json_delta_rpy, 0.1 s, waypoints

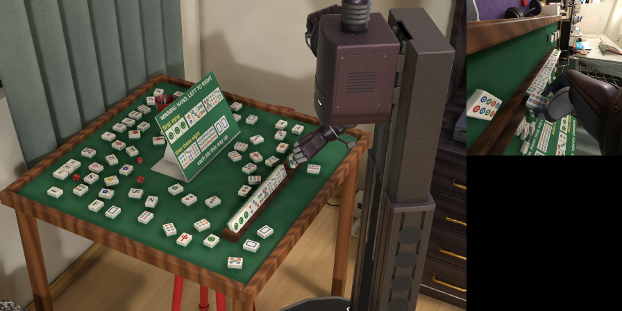R 117 -271 70, 60 -42 -68, 57 82 0, 14, tips 13 20 104, 13 55 105, 6 38 53, -8 35 47, -18 35 43. Base. Camera 476 1558 1367, -8 -82 -57, -100 10 0

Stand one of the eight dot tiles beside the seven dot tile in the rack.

{"arm": {"position": {"x": 6.5, "y": 0.5, "z": -12.9}, "rotation": {"roll": 0.7, "pitch": 0.3, "yaw": -0.6}, "grip": 0.00, "thumb": {"thumb_x": 1.9, "thumb_y": 18.5, "thumb_z": -5.1}, "index": {"index_x": 2.2, "index_y": -17.1, "index_z": -5.6}, "middle": {"middle_x": 0.0, "middle_y": 0.0, "middle_z": -0.1}, "ring": {"ring_x": -0.3, "ring_y": -0.6, "ring_z": 0.8}, "little": {"little_x": 0.3, "little_y": 0.0, "little_z": -0.1}}, "base": {"forward": -0.3, "left": 0.1, "turn_left": 0.0}}
